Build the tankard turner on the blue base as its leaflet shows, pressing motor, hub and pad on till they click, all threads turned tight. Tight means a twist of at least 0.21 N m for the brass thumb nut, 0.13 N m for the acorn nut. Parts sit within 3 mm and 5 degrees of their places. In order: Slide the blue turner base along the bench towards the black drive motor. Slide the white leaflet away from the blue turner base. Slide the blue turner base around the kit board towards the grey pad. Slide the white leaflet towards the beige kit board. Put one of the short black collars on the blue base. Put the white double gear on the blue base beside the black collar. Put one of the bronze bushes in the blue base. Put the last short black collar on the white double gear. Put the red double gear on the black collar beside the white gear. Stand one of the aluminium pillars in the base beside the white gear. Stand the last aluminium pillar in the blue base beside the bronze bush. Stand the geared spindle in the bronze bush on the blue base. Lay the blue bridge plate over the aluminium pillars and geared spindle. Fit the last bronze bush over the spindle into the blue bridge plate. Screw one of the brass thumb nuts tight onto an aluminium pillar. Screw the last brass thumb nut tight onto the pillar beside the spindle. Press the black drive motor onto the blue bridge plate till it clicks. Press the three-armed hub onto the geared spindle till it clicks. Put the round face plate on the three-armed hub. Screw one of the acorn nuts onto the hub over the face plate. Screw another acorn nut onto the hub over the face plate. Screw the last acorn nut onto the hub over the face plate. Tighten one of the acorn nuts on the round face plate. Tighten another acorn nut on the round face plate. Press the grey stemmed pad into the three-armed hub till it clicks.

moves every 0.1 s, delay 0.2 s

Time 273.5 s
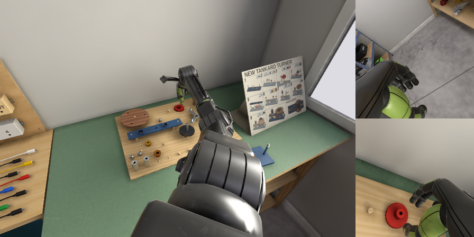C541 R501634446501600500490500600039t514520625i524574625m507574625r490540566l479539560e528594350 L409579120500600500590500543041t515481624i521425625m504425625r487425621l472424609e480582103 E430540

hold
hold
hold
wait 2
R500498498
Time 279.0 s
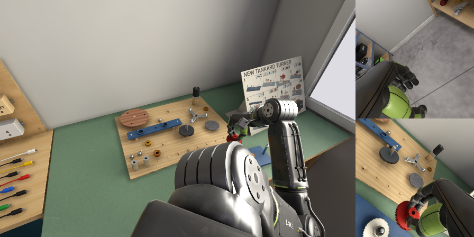C540 R558621362500600501459499591013t515533624i524560625m506561625r490543556l478541551e567616279 L408579120500600500590501543041t515481624i521425625m504425625r487425621l472424609e479582104 E430540

R502509497t500514496i499493498m499492497
Rt500512496i499494498m500493497
hold
Rm500493497
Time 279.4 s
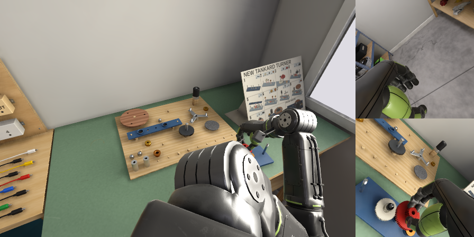C540 R562624356500600500457500590013t515533624i524560625m506561625r490543556l478541551e566616275 L408580120500600500590500543041t515481624i521425625m504425625r487425621l472424609e479582104 E430540

hold
hold
R499500502
hold
hold
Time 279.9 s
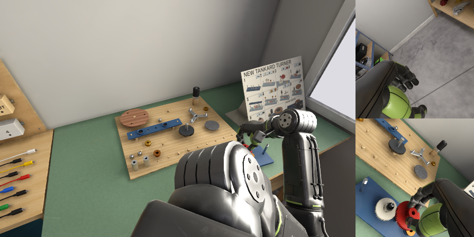C540 R562624356500600500457500590013t515532624i524560625m506561625r490543556l478541551e566616275 L408579120500600500590500543041t515481624i521425625m504425625r487425621l472424609e479582104 E430540

hold
R500501501
R500504501501500499500
R499506501502500499500
R498505501503500499500
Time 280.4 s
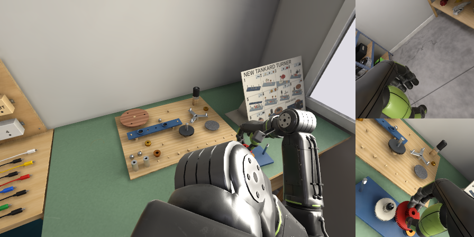C540 R562625357501600500457500590013t515532624i524560625m506561625r490543556l478541551e566616274 L408579120500600500590500543041t515481624i521425625m504425625r487425621l472424609e479582104 E430540

R499505501
R500505500
R500506501
R499506501
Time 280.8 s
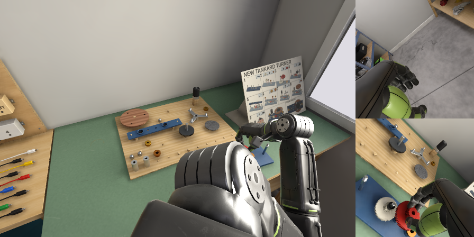C540 R562628357502600503457498590013t515532624i524560625m506561625r490543556l478541551e564618273 L408580120500600500590500543041t515481624i521425625m504425625r487425621l472424609e479582104 E430540

R499506501
R499505501t502512497i499495499
R499505501
R499506501
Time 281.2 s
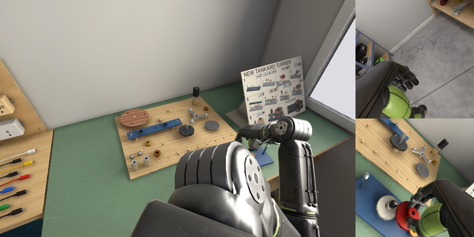C540 R562630357501600503457498590013t515532624i524560625m506561625r490543556l478541551e563619272 L408580120500600500590500543041t515481624i521425625m504425625r487425621l472424609e479582104 E430540

R500506501
R500505501
R499505501
R499505501
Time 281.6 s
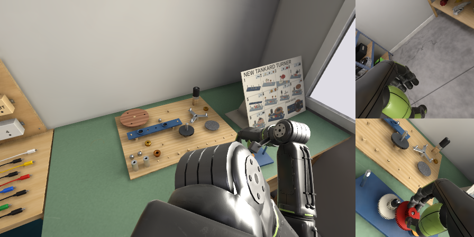C540 R562633357501600503457498590014t516532624i524560626m506561625r490543556l478541551e562619271 L408580120500600500590500543041t515481624i521425625m504425625r487425621l472424609e479582104 E430540

R499506501
R499506501e494504500
R499506501
R499505501
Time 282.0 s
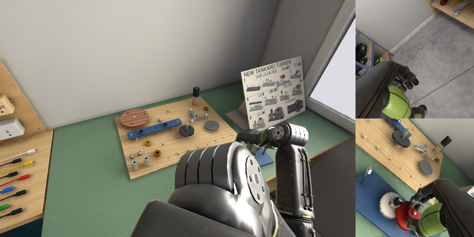C540 R561635357501600503457498590014t516532624i524560626m506561625r490543556l478541551e560620270 L408580120500600500590500543041t515481624i521425625m504425625r487425621l472424609e479582104 E430540

R499500501t501514496
Rt501515495i499494498m500492497
hold
hold
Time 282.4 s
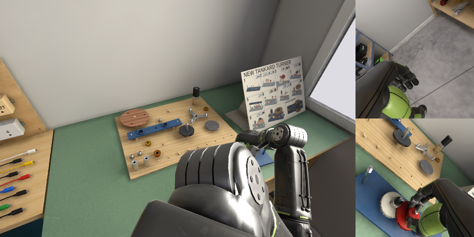C540 R562636357501600503457498590013t516532624i524560625m506561625r490543556l478541551e559621271 L408580120500600500590500543041t515481624i521425625m504425625r487425621l472424609e479582104 E430540

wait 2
Rm499493497
Rt500507498i499497499m500496498
Rt500499500i500501500m500501500
Rt500498500i500502500m500502500
Rt500496500i500504500m500504500
Rt500489500i500513500m500512500r500499502l500499502
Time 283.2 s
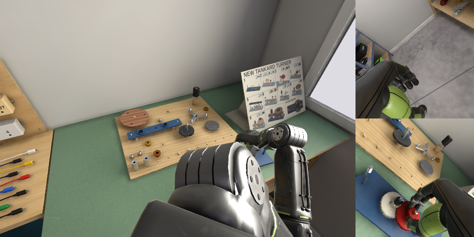C540 R561636357501600503457498590016t515530624i524561625m507562625r490543556l478541551e559621270 L408580120500600500590500543041t515481624i521425625m504425625r487425621l472424609e479582104 E430540

Rt500489500r500499504l501497503
Rt500493500i500508500r500497505l501498505
Rm500502500r500499506l500499503
Rr500500504l500500502
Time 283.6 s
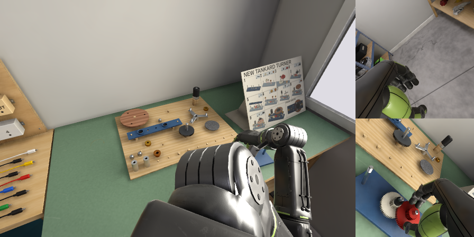C540 R561636357501600503457498590038t515520624i524573625m507574625r490541560l479539554e559621270 L408580120500600500590500543041t515481624i521425625m504425625r487425621l472424609e479582104 E430540

Rr500501503l500500502
Rr500500502l501499502
Rr500500502l501500502
R500493501l501500502
R499483501r500500501
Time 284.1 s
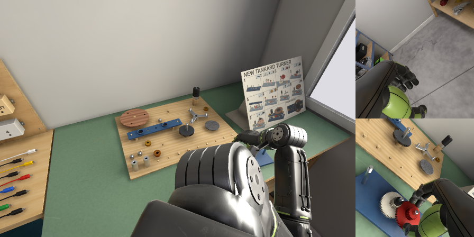C540 R561636357501600503457498590039t515520624i524573625m507574625r490541564l479539558e559621270 L408580120500600500590500543041t515481624i521425625m504425625r487425621l472424609e479582104 E430540

R492478504500493500500l500500501
R482479508500483500500
R473486511499474499500
R467495514499468499500
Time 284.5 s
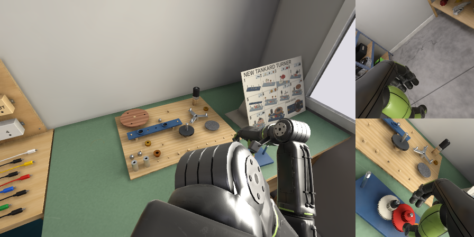C540 R559629358501600504450497587039t515520624i524573625m507574625r490540566l479539559e565617275 L408580120500600500590500543041t515481624i521425625m504425625r487425621l472424609e479582104 E430540

R464500515499466500500e508493535
R462500515499465500500e504494538
R463500514499465500500
R463500514499464500500e509482540
